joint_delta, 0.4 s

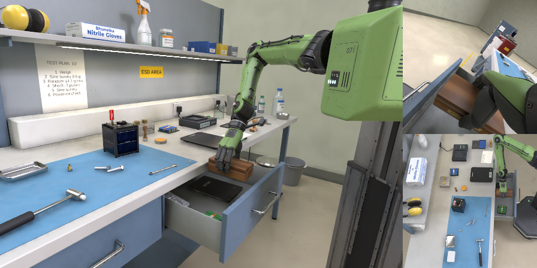R joints -57 100 129 -11 63, 300 -258 187, -2 5 -100, 70 72 2, 64, tips 15 9 125, 21 88 126, 4 88 125, -12 88 122. Torso joints 756. Camera 559 543 532, -17 -95 -26, -99 17 4

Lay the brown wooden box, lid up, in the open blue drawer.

R502506505495506485t502544488i500474497m501485498r501493500 T452
